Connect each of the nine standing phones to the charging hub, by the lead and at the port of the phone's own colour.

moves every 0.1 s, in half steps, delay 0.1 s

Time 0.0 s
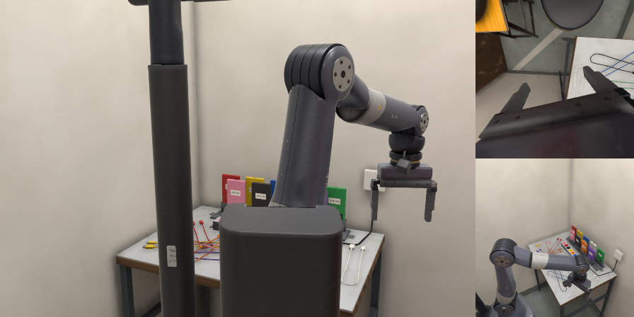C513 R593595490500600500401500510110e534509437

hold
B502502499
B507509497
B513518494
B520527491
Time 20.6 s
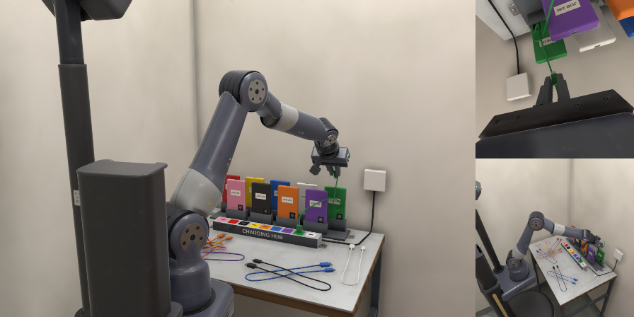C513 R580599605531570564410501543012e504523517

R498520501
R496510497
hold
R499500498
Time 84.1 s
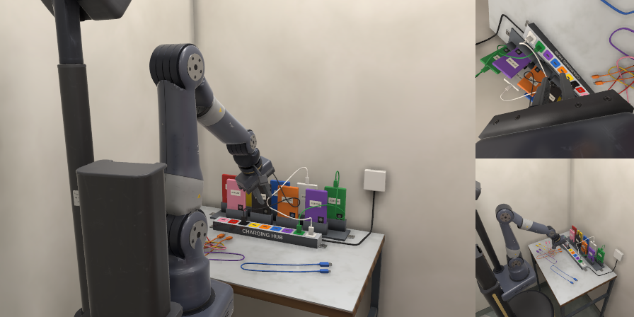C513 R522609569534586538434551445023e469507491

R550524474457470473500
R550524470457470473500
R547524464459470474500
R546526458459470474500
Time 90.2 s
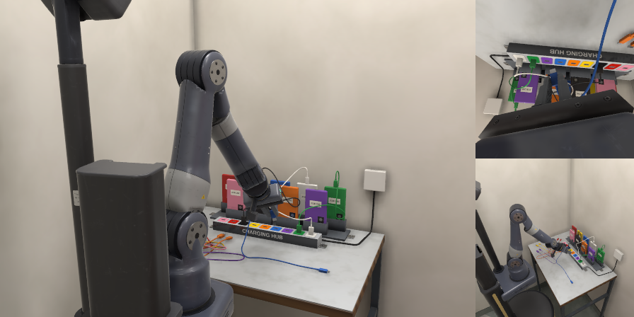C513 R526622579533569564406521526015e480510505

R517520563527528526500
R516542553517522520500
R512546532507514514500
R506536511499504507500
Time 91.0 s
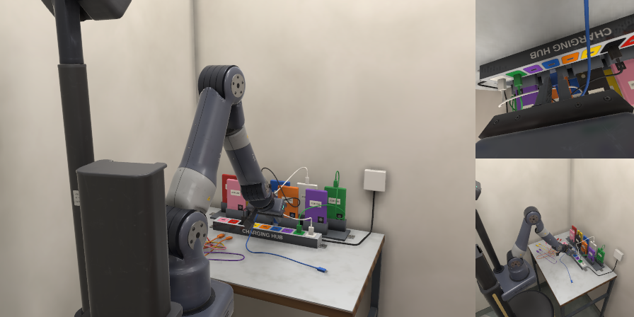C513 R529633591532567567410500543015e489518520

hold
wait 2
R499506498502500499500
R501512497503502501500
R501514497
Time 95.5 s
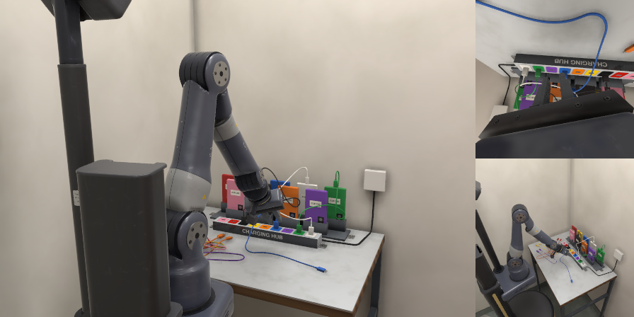C513 R528626570537578551407534514021e479510503

R515498463461468482500
R516498462460466485500
R516498462460466485500
R516498462462464484500
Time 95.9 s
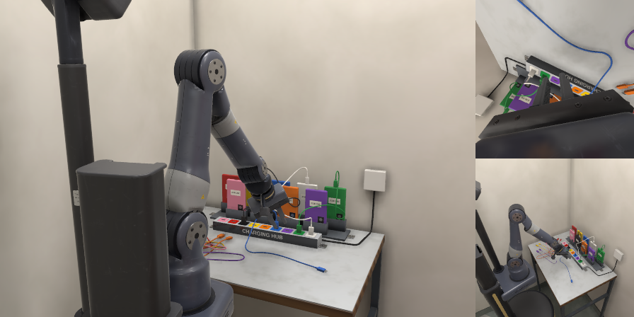C513 R531626562537586536414546480021e478509500

R515500463463466481500
R515500465462466479500
R515500468463468476500
R515500468464468474500
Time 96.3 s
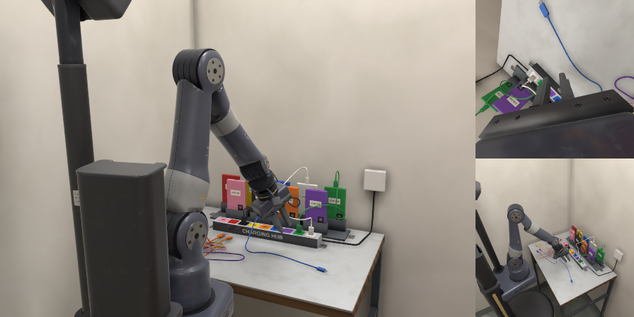C513 R534626554543588521431547445021e477509500

R513500468465470476500
R515502468463468476500
R515502465463468476500
R515502463463468476500
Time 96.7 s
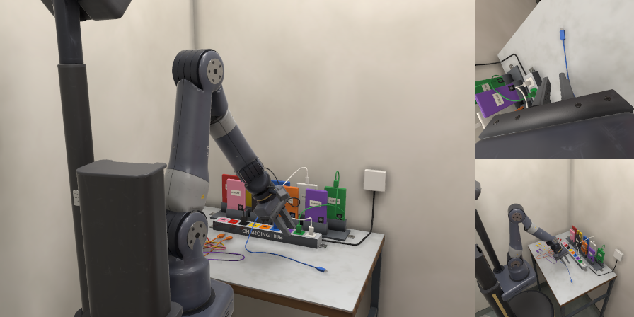C513 R537627547555583509455538419021e477509502

R516504462463468476500
R518506461463468476500
R520508456463468476500
R523514454465470476500
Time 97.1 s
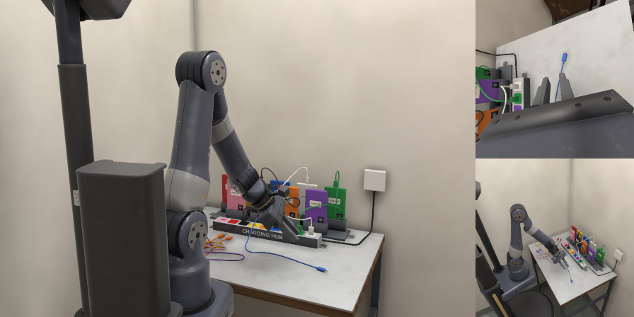C513 R541628539568573502483519403021e480511505

R524528460472476481500
R523540470479482486500
R517538485489490492500
R511530494
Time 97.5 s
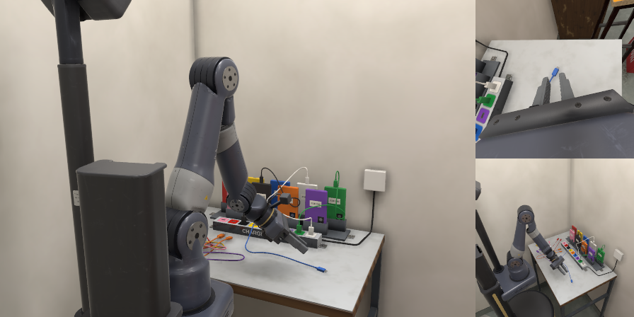C513 R546634531577564501500501400021e489516515

R505516497
R502508499
hold
hold
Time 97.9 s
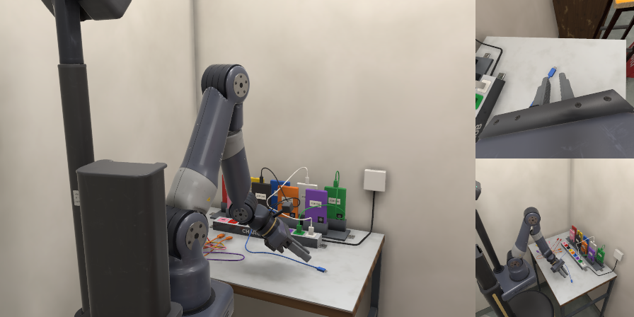C513 R547638531577564501501500400021e492518518

hold
hold
hold
R499480498503504496500
R501458502507510492500
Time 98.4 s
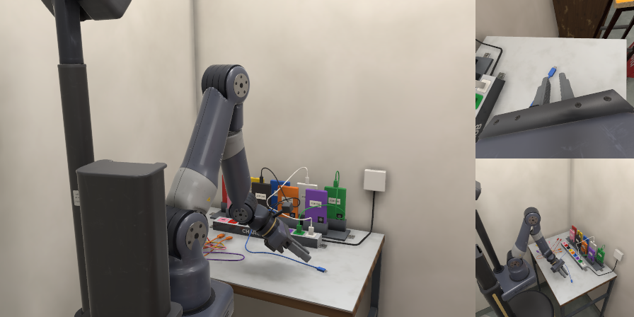C513 R547636531578563500500501400021e491517516

R500452513507522487500
R500456527506534486500
R500472538504544491500
R499492541504548498500
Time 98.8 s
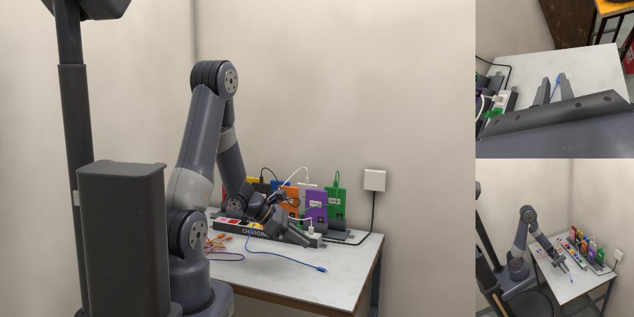C513 R547627536581556484476507403021e485516518

R500512534503550505500
R501524524503550510500
R505532509502546512500
R506534499500540513500
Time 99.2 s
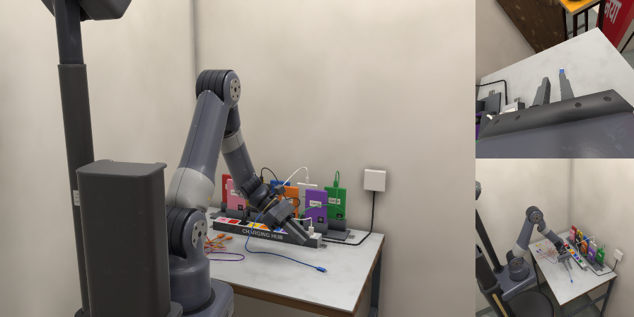C513 R547632542566561458443506418021e489523529

R506532495499526512500
R503526494497510506500
R503516494
R501508497500502500500
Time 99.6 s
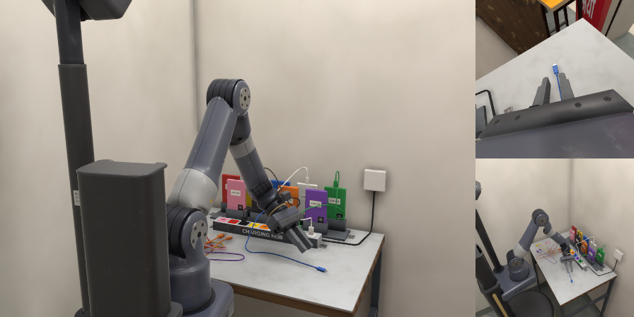C513 R548637541557564449433501426021e494528533

hold
R499500498500500500500
R501498497
hold
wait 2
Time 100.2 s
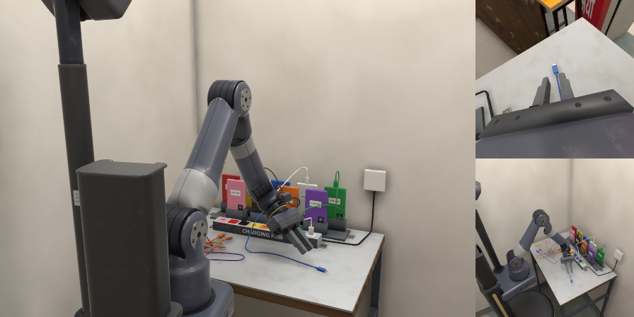C513 R549638541557564449433501426021e494528534

R509510491
R519522481
R529530474
R530534471
R526530475
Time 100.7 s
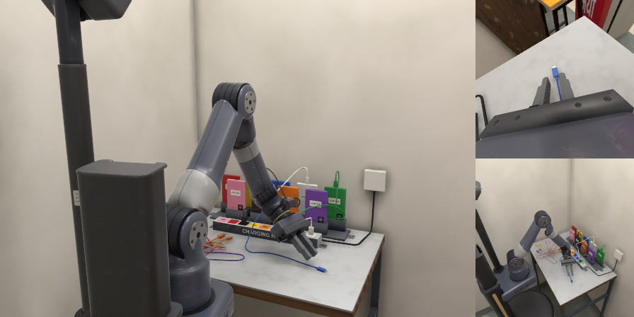C513 R553643537557564448433501426021e500531534

R519522481
R512512489
R505506493
hold
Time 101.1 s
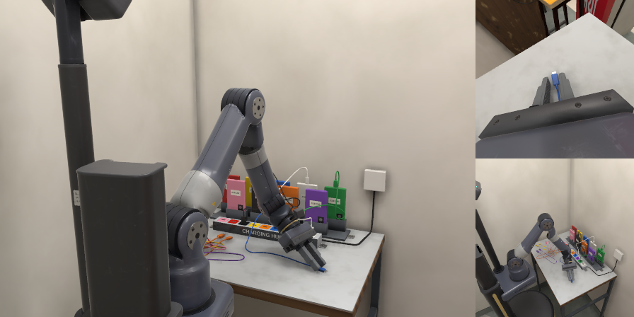C513 R557647533557564449433501426021e503534535

hold
R499500498500500500479
hold
hold
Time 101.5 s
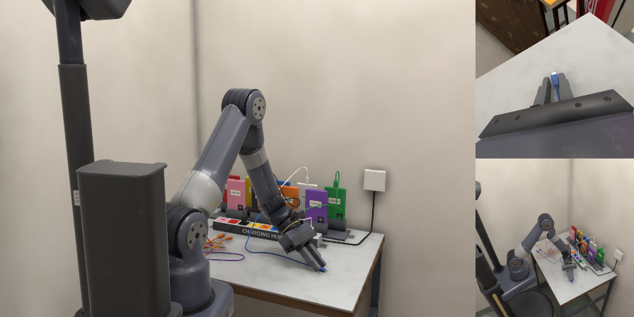C513 R557647533557564449433501426013e503534535

hold
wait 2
R501478497504500498500
R500452500509500495500
R498426513516498492500
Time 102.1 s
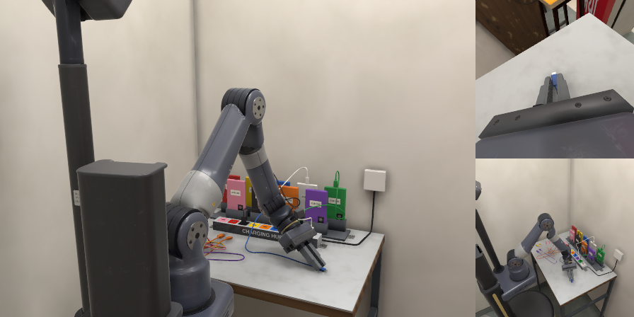C513 R557644533558564450433503426012e501530531

R492414529523498488500
R486420555532502488500
R482432577541504492500
R476444589548508497500
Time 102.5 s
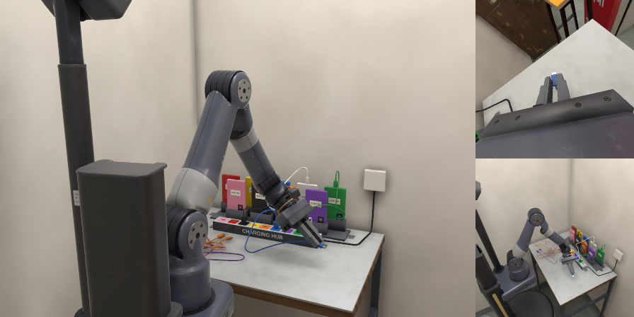C513 R555627542563569464434523429012e489519521

R469452588552510500500
R456452579552512504500
R444448565552512509500
R432444551554512512500
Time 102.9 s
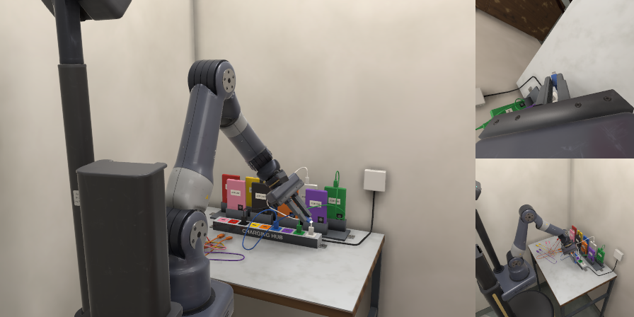C513 R546616561560579487428546448012e480513512

R425444534553514515500
R419446522551516516500
R422448518550514519500
R432450533550514522500
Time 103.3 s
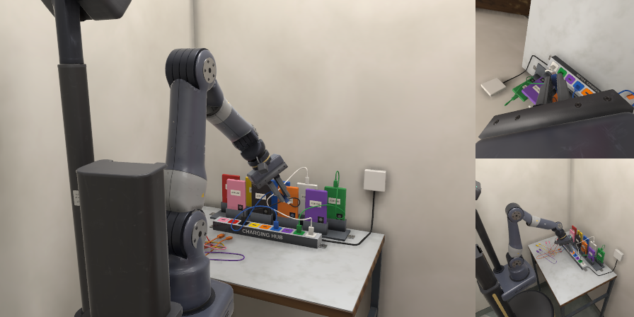C513 R530604568551585514418553477012e469507494

R447454555549516524500
R470462577545520526500
R494470591542524528500
R516482600539526527500
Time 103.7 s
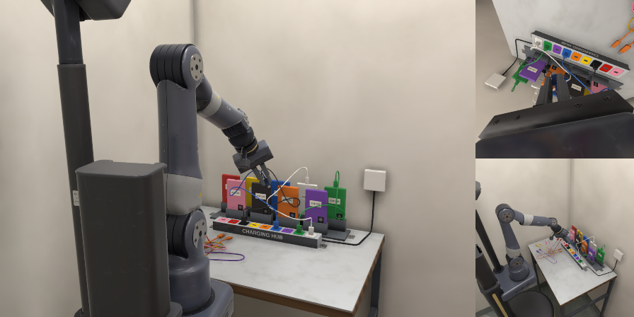C513 R520594581539584538409540506012e468507492

R529488602536526526500
R536494599534526525500
R540496599531524525500
R542502598526520520500
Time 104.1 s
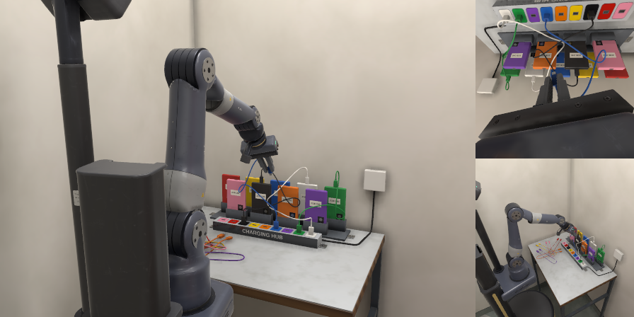C513 R526592604532579553407516532012e476510506

R539508597524516515500
R534524582514510510500
R525540561505504506500
R516542535499502503500
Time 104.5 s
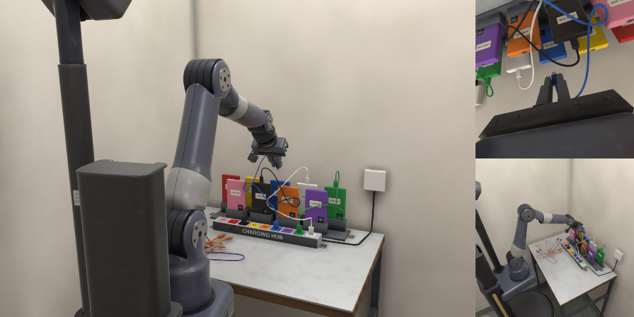C513 R534595623529575560410501543012e484517521

R505534509496500502500
R499520498
R500510496498500501500
R501502497
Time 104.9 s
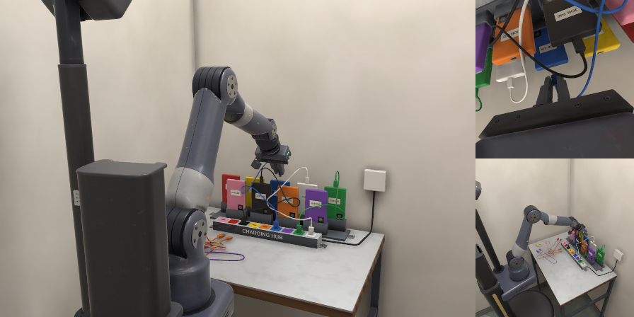C513 R535602626528576559410500543012e485519525

hold
hold
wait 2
R499504498
R499510498
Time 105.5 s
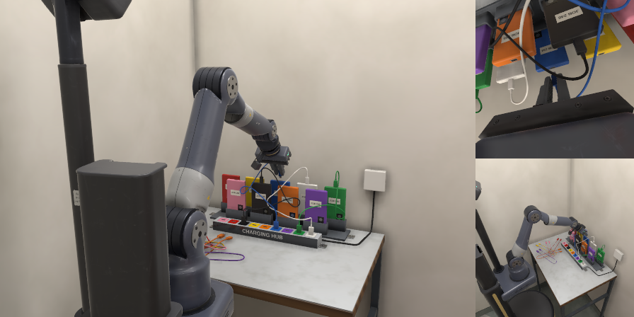C513 R535602626528576558410500543012e485520525

R499512498
R501510497
R501512497
R498514496498500501500
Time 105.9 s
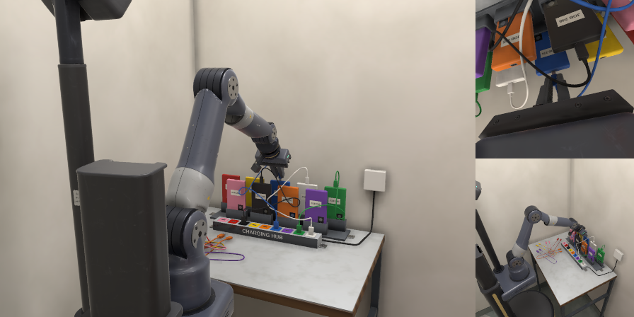C513 R535605626528576558410500543012e486520526

R498518496
R499522498
R499526498
R499528498
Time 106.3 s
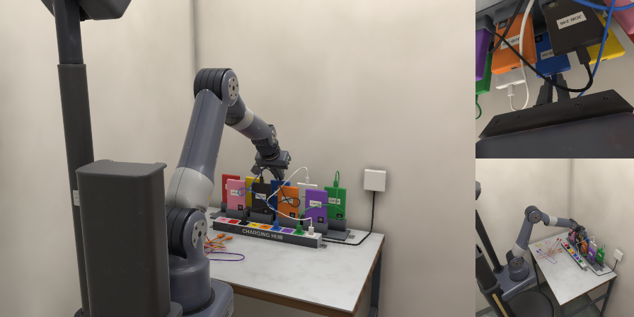C513 R535606626529576559410500543012e486520526

hold
hold
R499518498
R499508498
